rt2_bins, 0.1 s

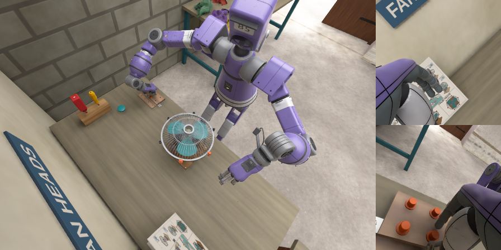R 302 -418 34, 0 0 -100, -97 25 0, 12, tips 15 28 124, 15 66 126, 7 43 74, -10 40 66. L 478 320 359, 10 -3 -99, -96 25 -10, 64, tips 15 -7 124, 24 -86 125, 7 -87 125, -10 -40 66. Base. Camera 760 291 1040, -41 -30 -86, -70 71 8

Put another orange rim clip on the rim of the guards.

0 128 128 128 128 128 128 224 128 128 128 128 128 128 128 128 128 128 128 128 128 128 128 128 128 128 83 128 128 128 128 128 128 128 128 128 128 128 128 128 128 128
